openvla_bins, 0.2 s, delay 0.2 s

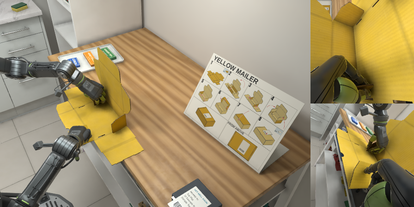R -299 161 1159, 1 55 84, 2 -84 55, 70, tips 15 -12 123, 15 103 125, 7 43 74, -10 40 66, -21 39 60. L -269 -7 1377, 13 43 89, -87 -39 31, 0, tips 15 -33 126, 21 -46 124, 4 -52 124, -12 -47 122, -25 -48 108. Base. Camera 1761, 0 -76 -65

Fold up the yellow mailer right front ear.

126 131 135 121 128 128 190 128 128 128 128 129 127 128 128 128 128 128 128 128 128 128 128 128 128 128 128 128 0 128 128 128 128 128 128 128 128 128 128 128 128 128 128 128 128 128 128
